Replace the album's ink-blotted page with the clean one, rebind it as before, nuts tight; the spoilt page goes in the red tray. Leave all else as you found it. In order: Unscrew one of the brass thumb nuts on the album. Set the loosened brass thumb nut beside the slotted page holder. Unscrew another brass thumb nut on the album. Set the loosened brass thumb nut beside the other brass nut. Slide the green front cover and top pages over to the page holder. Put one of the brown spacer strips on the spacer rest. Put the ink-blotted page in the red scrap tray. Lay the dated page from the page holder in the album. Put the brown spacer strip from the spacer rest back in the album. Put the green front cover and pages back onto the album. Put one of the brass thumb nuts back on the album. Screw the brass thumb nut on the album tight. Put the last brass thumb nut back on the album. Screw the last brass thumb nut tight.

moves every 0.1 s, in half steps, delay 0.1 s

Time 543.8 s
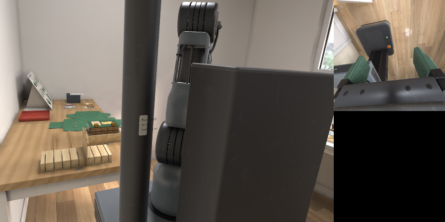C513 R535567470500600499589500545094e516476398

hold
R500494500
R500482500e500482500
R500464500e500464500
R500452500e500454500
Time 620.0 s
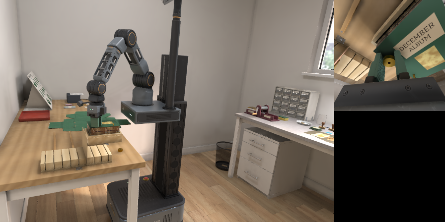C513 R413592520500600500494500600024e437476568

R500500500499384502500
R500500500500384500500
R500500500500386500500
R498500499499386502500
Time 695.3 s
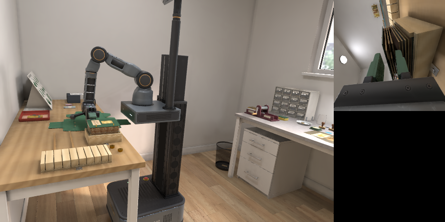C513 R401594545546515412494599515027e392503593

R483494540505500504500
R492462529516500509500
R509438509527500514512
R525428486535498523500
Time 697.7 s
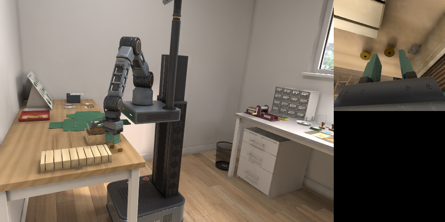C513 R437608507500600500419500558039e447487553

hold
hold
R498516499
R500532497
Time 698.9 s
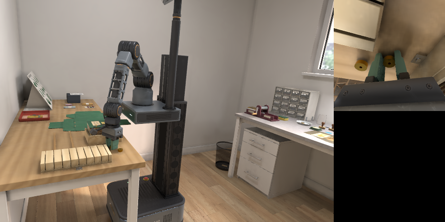C513 R437615507500600500419500558023e446492550

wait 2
R500490500500490500500
R500478500500478500500
R500464500500464500500
R500454500500452500500
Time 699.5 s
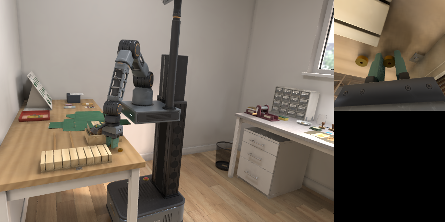C513 R437611507500600500411500545023e447489552

R499442502500438500500
R499434502500430500500
R502430501500426500500
R500428500500424500500
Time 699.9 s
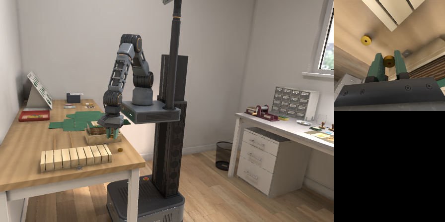C513 R437598507500600500400500498023e448481559

R499430502502422501500
R495438504502422501500
R487458508500422500500
R476478512500422500500
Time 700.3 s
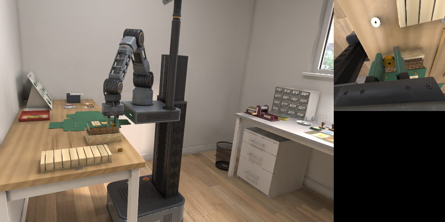C513 R435585508500600500417500444023e449474566

R469492515500422500500
R467498518500422500500
R466502520499424502500
R466502520499424502500
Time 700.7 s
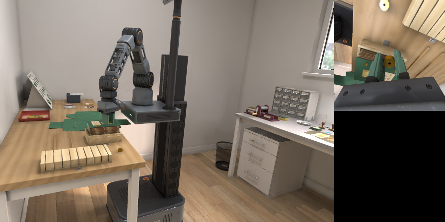C513 R429584512500600500461500408023e446473568

R467502518502422501500
R465500517502422501500
R465502517500422500500
R464500519499422502500
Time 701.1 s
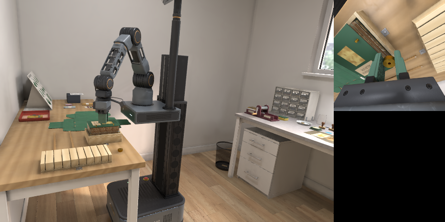C513 R421585515500600500517500401023e443473570

R467500518499424502500
R470500518500430500500
R474502516502440501500
R478502514502450501500
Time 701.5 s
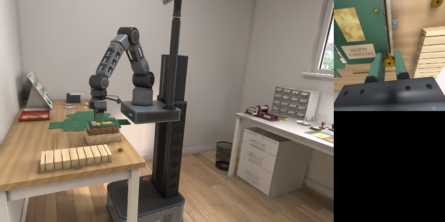C513 R415585519500600500563500422023e440473571

R484500508500462500500
R489500505500474500500
hold
R499500502
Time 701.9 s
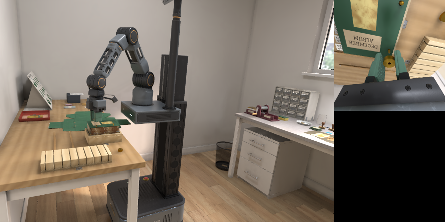C513 R412585520500600500577500436023e439473572

R499500502500500500500
hold
hold
R501512498
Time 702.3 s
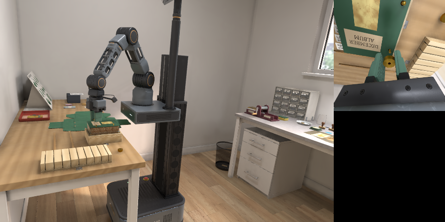C513 R412585520500600500577500436023e439473572

R503522500
R503524500
R500520500
R500518500
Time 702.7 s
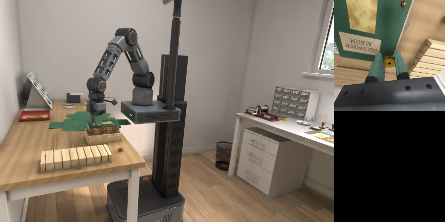C513 R413590520500600500577500436023e438475569

R500516500
R500510500
hold
hold
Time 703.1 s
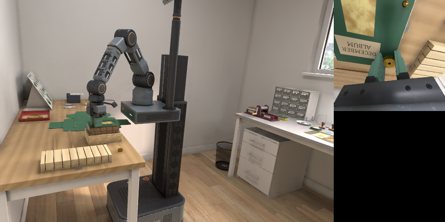C513 R413592520500600500577500436023e437476568

R500500500500546500500
R500500500500592500500
R500500500498612499500
R500500500498614499500
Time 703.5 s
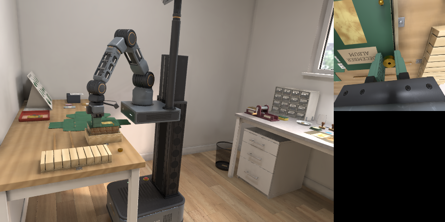C513 R413592520500600500534500406023e437476568

R500500500498612499500
R500500500498614499500
R500500500498614499500
R500500500498614499500
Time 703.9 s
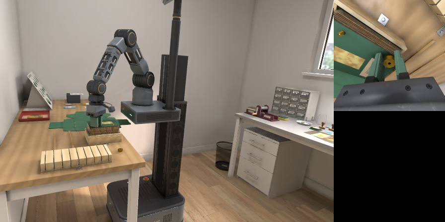C513 R413592520500600500454500411023e437476568

R499500502500614500500
R499500502500614500500
R500500500500614500500
R500500500500614500500
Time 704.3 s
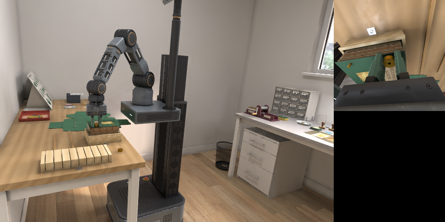C513 R413592520500600500403500475023e437476568

R500500500498614499500
R500500500498612499500
R502500501500614500500
R502500501498614499500
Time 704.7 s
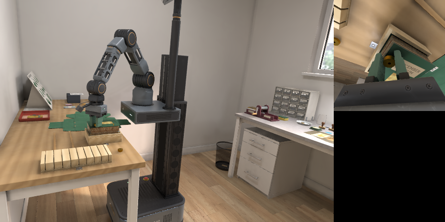C513 R413592520499600500417499555023e437476568

R502500501498614499500
R500500500498614499500
R500500500498614499500
R500500500498614499500
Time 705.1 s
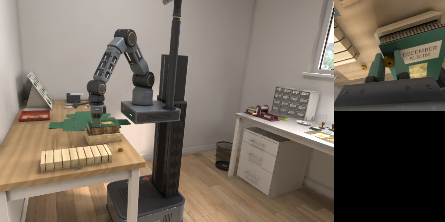C513 R413592520499600500485500599023e437476568

R500500500498614499500
R500500500498614499500
R500500500498614499500
R500500500498614499500
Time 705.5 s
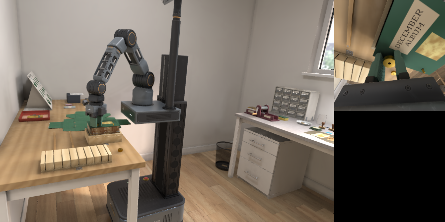C513 R413592520500600500563500578023e437476568

R500500500498614499500
R500500500500614500500
R500500500500614500500
R500500500500608500510
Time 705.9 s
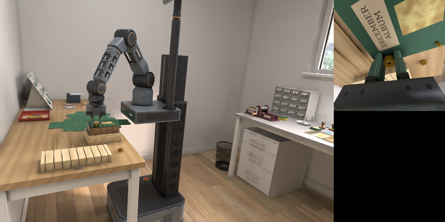C513 R413592520500600500600500505023e437476568

R500500500500568500507
R500500500500526500500
hold
R500500500500492500500
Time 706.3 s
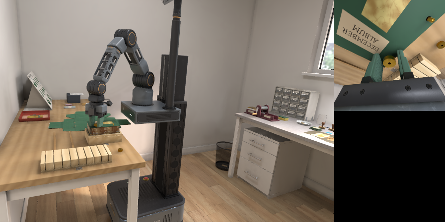C513 R413592520500600500597500475033e437476568

R500500500500452500500
R500500500500412500500
R500500500500392500500
R500500500500388500500
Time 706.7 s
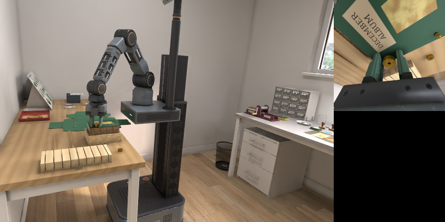C513 R413592520500600500596500527030e437476568

R500500500500386500500
R500500500500386500500
R500500500502386501500
R500500500502386501500
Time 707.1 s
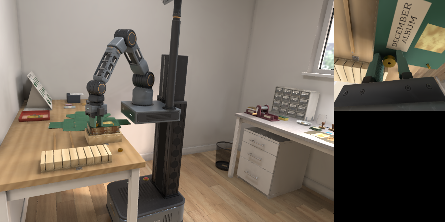C513 R413592520500600500544500590030e437476568

R500500500500386500500
R499500502500386500500
R499500502500386500500
R500500500500388500500
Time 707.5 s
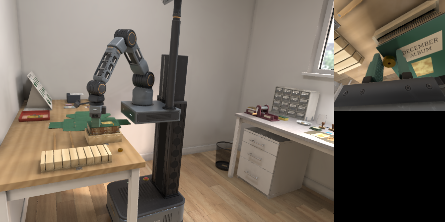C513 R413592520500600500463500593030e437476568

R500500500500388500500
R500500500500386500500
R500500500500386500500
R500500500502388501500
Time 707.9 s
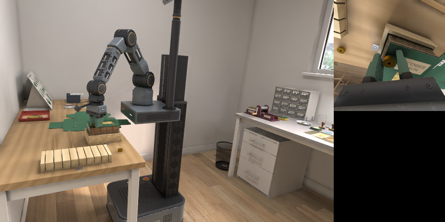C513 R413592520500600500406500535030e437476568

R500500500502386501500
R500500500500386500500
R500500500500386500500
R500500500500388500500
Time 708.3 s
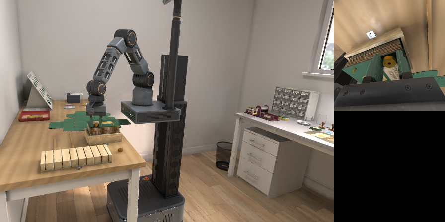C513 R413592520500600500411500455030e437476568

R500500500500386500500
R500500500500386500500
R500500500500386500500
R500498500499386502500
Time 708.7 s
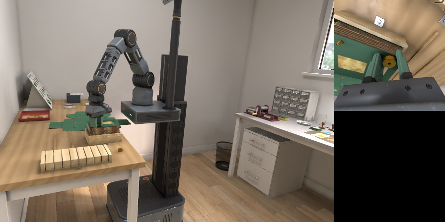C513 R413592520500600500474500404030e437476568

R500498500499386502500
R499500502502386501500
R500500500502388501500
R500500500500394500470
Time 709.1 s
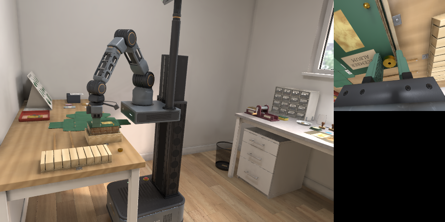C513 R413592520500600500553501415030e437476568

R500500500500430500500
R499500502500468500500
R500500500
hold
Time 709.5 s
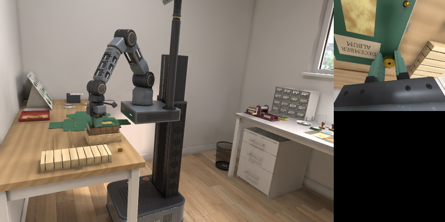C513 R413592520500600500578500438023e437476568

hold
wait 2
R500500500500546500500
R500500500500592500500
R500500500500612500500
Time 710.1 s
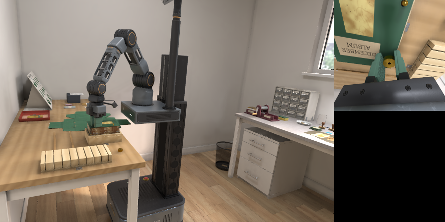C513 R413592520500600500562500422022e437476568

R500500500498614499500
R500500500498614499500
R500500500500614500500
R500500500498614499500
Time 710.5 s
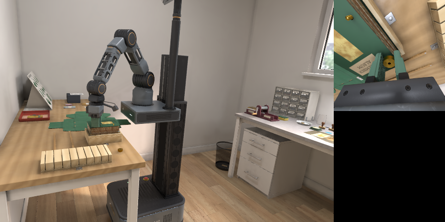C513 R413592520500600500484500401022e437476568

R500500500498616499500
R500500500500616500500
R500500500500614500500
R500500500498614499500
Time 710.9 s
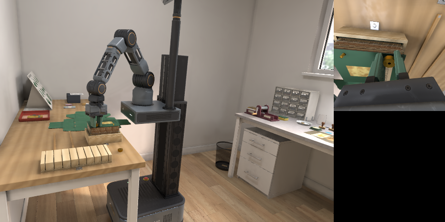C513 R413592520500600501416500446022e437476568

R500500500498614499500
R500500500500614500500
R500500500500614500500
R500500500500614500500
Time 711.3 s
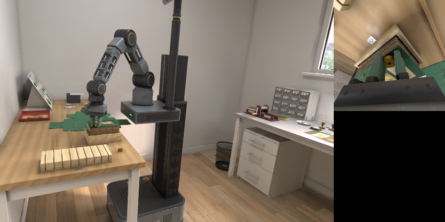C513 R413592520500600501404500526022e437476568

R500500500500614500500
R500500500499614502500
R500500500499614502500
R500500500498614499500
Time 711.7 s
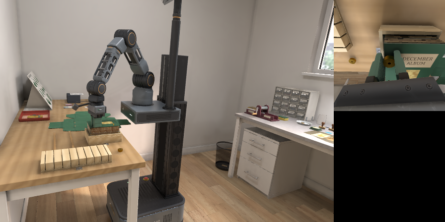C513 R413592520500600501455499589022e437476568

R500500500498614499500
R500500500500614500500
R500500500498614499500
R500500500497614500500
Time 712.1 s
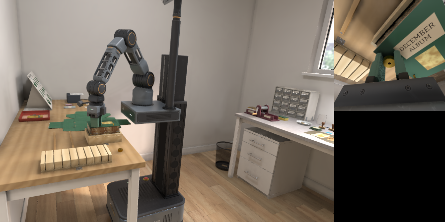C513 R413592520500600501536499593022e437476568

R500500500500614500500
R500500500500614500500
R500500500499614502500
R500500500500614500500
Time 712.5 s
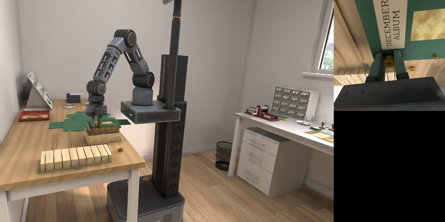C513 R413592520500600501593500536022e437476568

R500500500500606500510
R500500500499568502508
R500500500499526502500
hold
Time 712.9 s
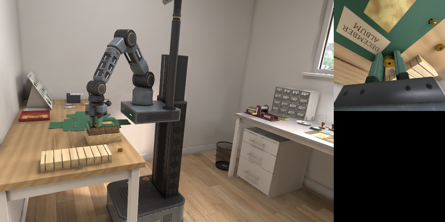C513 R413592520500600500597500476025e437476568

R500500500500500500500
hold
R500500500500492500500
R500500500500454500500
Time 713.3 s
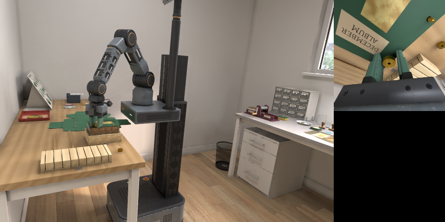C513 R413592520500600500597500475030e437476568

R500500500500412500500
R500500500500390500500
R499500502500386500500
R499500502500386500500
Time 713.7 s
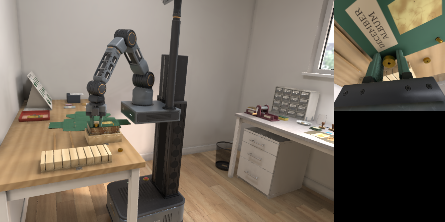C513 R413592520500600500593500537030e437476568

R500500500500386500500
R500500500502388501500
R500500500502386501500
R500498500500386500500
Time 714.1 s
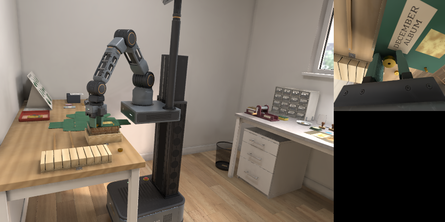C513 R413592520500600500535500594030e437476568

R500498500500386500500
R500500500500388500500
R500500500500388500500
R500500500500386500500
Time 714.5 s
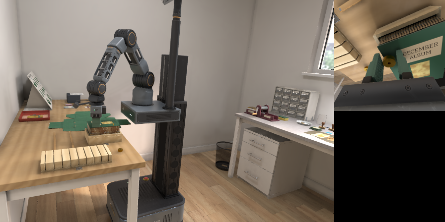C513 R413592520500600500454500589030e437476568

R500500500502386501500
R500500500502386501500
R500500500500386500500
R500500500500388500500
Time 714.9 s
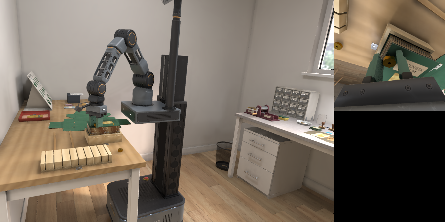C513 R413592520500600500403500525030e437476568

R500500500500386500500
R500500500500386500500
R499500502500386500500
R499500502502388501500
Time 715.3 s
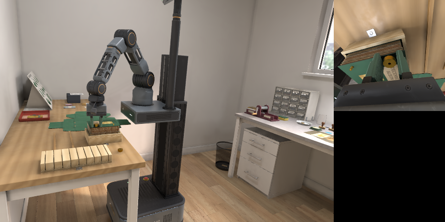C513 R413592520500600500416500446030e437476568

R500500500500386503500
R501500498500386500500
R500500500500386500500
R499500502500386500500
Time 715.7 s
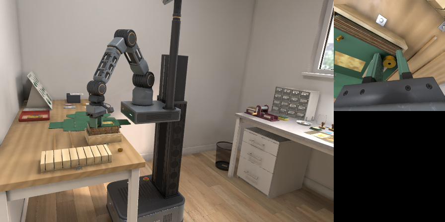C513 R413592520500600500484500401030e437476568

R500500500500386500500
R500498500500386500500
R500500500500394500470
R500500500500430500500
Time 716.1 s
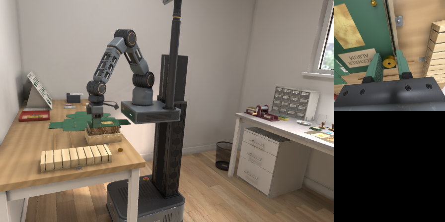C513 R413592520500600500562500422030e437476568

R500500500500470500500
hold
hold
R500500500500500500500
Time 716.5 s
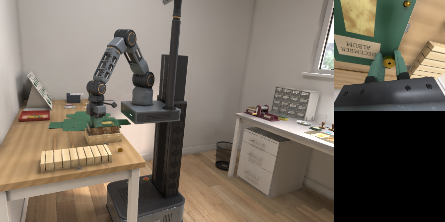C513 R413592520500600500578500437024e437476568

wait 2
R500500500500546500500
R500500500500592500500
R500500500500612500500
R500500500500614500500
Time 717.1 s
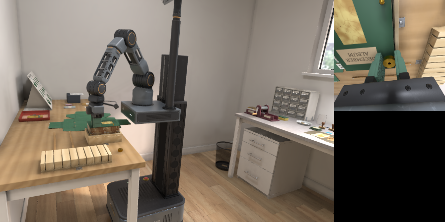C513 R413592520500600500535500406024e437476568

R500500500500614500500
R500500500500616500500
R500500500500614500500
R500500500500614500500
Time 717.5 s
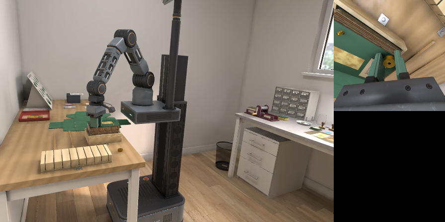C513 R413592520500600501454500411024e437476568

R500500500498614499500
R500500500498614499500
R500500500500614500500
R500500500500614500500
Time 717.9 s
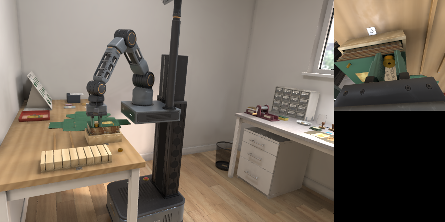C513 R413592520500600500403500474024e437476568

R500500500500614500500
R500500500500614500500
R500500500500614500500
R500500500500614500500
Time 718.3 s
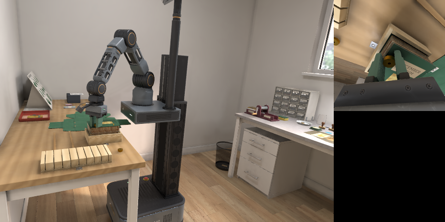C513 R413592520500600501416500554024e437476568

R500500500500616500500
R500500500497614500500
R500500500497614500500
R500500500498614499500
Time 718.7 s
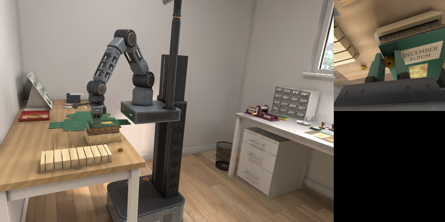C513 R413592520500600500485500599024e437476568

R500500500498614499500
R500500500498614499500
R500500500498614499500
R500500500498614499500
